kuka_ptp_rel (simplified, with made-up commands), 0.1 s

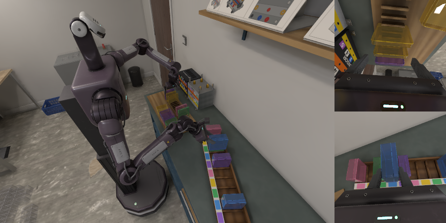R joints -4 25 -12 118 8 -70 30, 543 -267 210, 68 -18 -71, -26 -97 0, 41. L joints 92 42 -124 84 -76 -10 50, 488 379 133, -4 40 -92, -99 -12 0, 110. Torso joints 896. Base. Camera 225 -732 943, 13 72 -68, 96 -27 -10

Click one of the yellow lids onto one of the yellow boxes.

R: GRIP(37.5)
L: PTP_REL {A1 -0.42, A2 -0.01, A3 0.02, A4 -0.37, A5 0.51, A6 0.02, A7 -0.29}
